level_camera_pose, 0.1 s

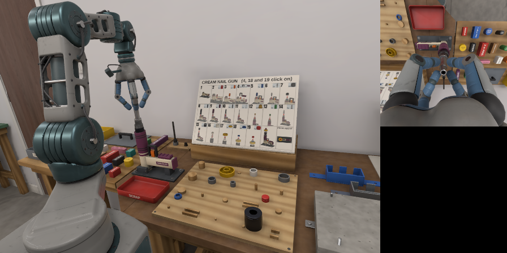R -232 166 836, 0 100 0, -32 0 95, 28, tips 0 -24 158, 23 0 157, 0 23 157, -23 0 157. Base. Camera 446, -3 31 95, 99 11 0
R442542459500600500468500595028t500500500i500500500m500500500r500500500 B500500500

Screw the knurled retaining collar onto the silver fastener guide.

R443535458500600500466500594051t500487500i513500500m500513500r487500500
